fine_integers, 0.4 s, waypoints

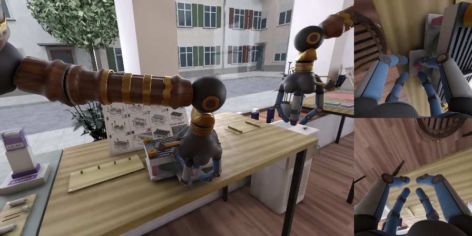R 314 -477 147, 0 0 -100, 94 33 0, 30, tips 0 -25 178, 25 0 179, 0 25 178, -25 0 179. L 388 -44 43, 33 -7 -94, 80 54 24, 47, tips 0 33 179, 34 0 178, 0 -33 179, -33 0 178. Base. Camera 8 219 378, 83 -47 -31, -51 -86 -6
31355,-47700,14693,-18140,-25649,-10,3032,0,-2525,17849,2501,25,17883,35,2467,17840,-2496,-37,17862,38827,-4428,4292,13540,24609,1403,4690,0,3347,17862,3350,-9,17848,40,-3303,17851,-3306,-41,17834,0,0,0

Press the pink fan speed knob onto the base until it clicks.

31354,-47686,14702,-18141,-25649,-12,3072,0,-2531,17848,2536,18,17898,83,2443,17843,-2530,-29,17877,38908,-4427,5443,13051,23712,1777,4551,0,3102,17862,3170,-8,17848,39,-3123,17859,-3126,-33,17841,4,-1,-1
